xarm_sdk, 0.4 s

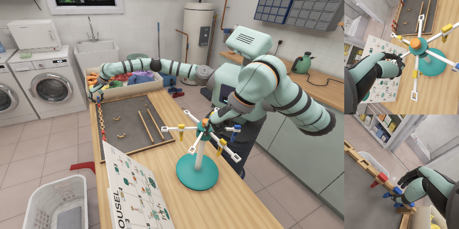R 582 -662 101, 0 0 -100, 90 -43 0, 27, tips 13 19 105, 18 59 105, 3 59 105. L 564 122 306, -15 27 -95, -47 83 31, 0, tips 28 -65 79, 24 -92 102, 4 -34 54. Base. Camera 935 231 647, -61 -51 -60, -66 75 2
right.set_servo_cartesian([581.7, -662.4, 100.9, 179.8, -0.2, 64.5])
right.set_gripper_position(286)
right.move_thumb(12.6, 19.4, 104.6)
right.move_index(17.6, 59.4, 105.1)
right.move_middle(3.4, 58.9, 105.3)
left.set_servo_cartesian([564.1, 122.5, 306.3, 161.9, 0.0, -150.2])
left.set_gripper_position(0)
left.move_thumb(27.8, -65.2, 79.1)
left.move_index(24.5, -92.2, 102.2)
left.move_middle(4.3, -33.8, 53.9)
base.move(0.0, 0.0, 0.0)

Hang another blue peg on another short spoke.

right.set_servo_cartesian([581.7, -662.0, 99.3, 179.8, -0.1, 64.5])
right.set_gripper_position(146)
right.move_thumb(12.7, 26.4, 104.6)
right.move_index(17.6, 52.9, 105.1)
right.move_middle(3.5, 51.0, 105.3)
left.set_servo_cartesian([564.1, 122.8, 306.3, 162.0, 0.0, -150.2])
left.move_thumb(28.3, -65.5, 80.0)
left.move_index(24.3, -92.3, 101.6)
left.move_middle(4.2, -33.4, 54.7)
base.move(0.0, -0.1, 0.0)
